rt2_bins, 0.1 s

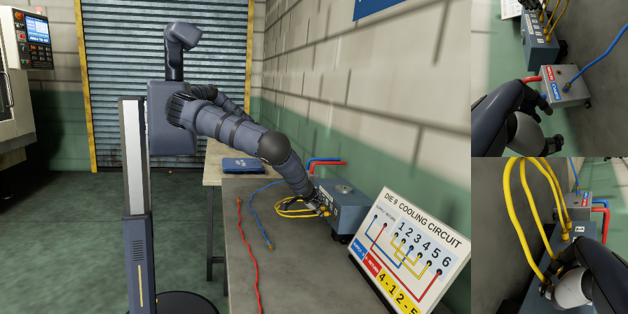R 609 -232 939, 66 -12 -74, 19 98 0, 0, tips 16 37 124, 16 56 125, 7 44 74, -10 40 65, -21 39 59. L 640 294 1040, 69 4 -73, -6 100 -1, 19, tips 15 -23 124, 15 -71 125, 7 -44 74, -10 -41 66, -22 -40 59. Base. Camera -15 -1165 1459, 26 93 -27, 97 -26 3

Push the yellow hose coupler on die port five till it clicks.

0 131 127 128 128 128 128 255 128 136 125 129 121 124 128 128 126 128 128 126 128 128 126 128 128 128 128 128 128 204 128 128 128 128 128 128 128 128 128 128 128 128 128 128 128 128 128 128
